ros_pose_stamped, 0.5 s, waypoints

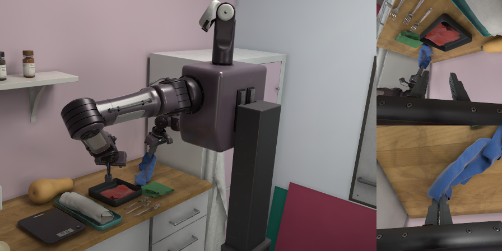R 624 -261 984, 34 -1 -94, 1 100 -1, 2. L 420 155 1100, 53 -62 -58, 77 64 1, 39. Base. Camera -739 1156 1708, 60 -75 -27, -77 -64 6
right_pose: {position: {x: 0.6236, y: -0.2612, z: 0.9837}, orientation: {x: 0.003, y: 0.985, z: -0.005, w: 0.172}}
right_gripper: {position: 0.0020}
left_pose: {position: {x: 0.4202, y: 0.1554, z: 1.1004}, orientation: {x: 0.377, y: 0.804, z: -0.192, w: 0.418}}
left_gripper: {position: 0.0390}
base: {forward: 0.0000, left: 0.0000, turn_left: 0.000}

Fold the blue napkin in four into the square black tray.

right_pose: {position: {x: 0.6200, y: -0.2591, z: 1.0009}, orientation: {x: 0.004, y: 0.984, z: -0.001, w: 0.176}}
right_gripper: {position: 0.0038}
left_pose: {position: {x: 0.4207, y: 0.1553, z: 1.0999}, orientation: {x: 0.377, y: 0.804, z: -0.192, w: 0.418}}
left_gripper: {position: 0.0380}
base: {forward: -0.0001, left: 0.0004, turn_left: 0.001}
